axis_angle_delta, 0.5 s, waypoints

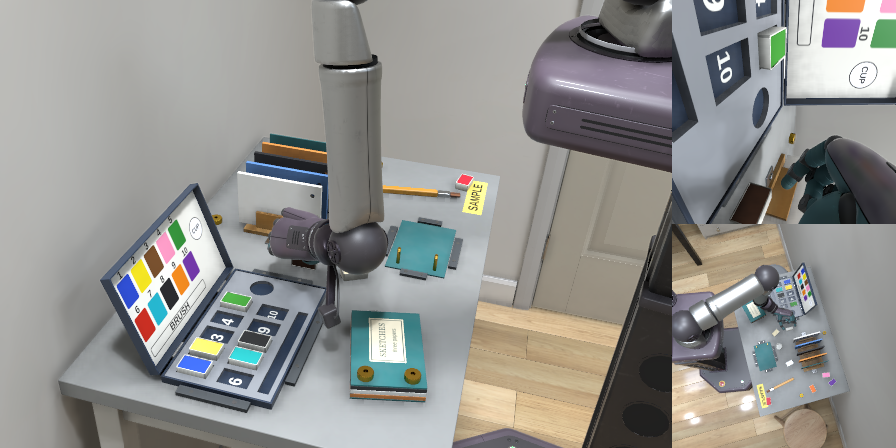R 458 83 43, 18 -79 -58, 97 22 0, 34, tips 15 13 124, 15 81 126, 6 44 74, -9 40 66, -21 39 59. Base. Camera 27 931 705, 34 -77 -54, -90 -43 4

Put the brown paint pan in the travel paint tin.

position: 0.1 0.0 -2.7; rotation: -0.19 -0.02 -0.98 4.6; gripper: 3.4; thumb: 0.0 -0.1 0.0; index: 0.0 0.0 0.0; middle: 0.0 0.0 0.0; ring: 0.0 0.0 0.0; little: 0.0 0.0 0.0
base: 0.0 0.0 0.0
